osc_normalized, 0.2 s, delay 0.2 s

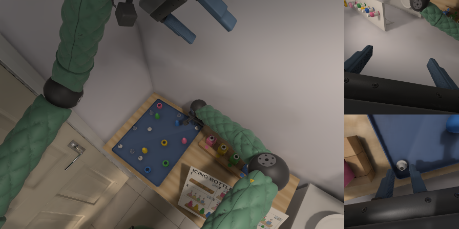R 884 -260 56, 0 0 -100, 48 88 0, 30. L 659 -281 913, 0 -75 -67, 42 61 -68, 110. Base. Camera 335 -315 1169, 46 17 -87, 25 -97 -6

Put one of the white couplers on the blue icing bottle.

[0.000, -0.006, -0.063, 0.000, 0.000, 0.000, 0.45, 0.000, 0.000, 0.000, 0.000, 0.000, 0.000, -1.00, 0.000, 0.000, 0.000]
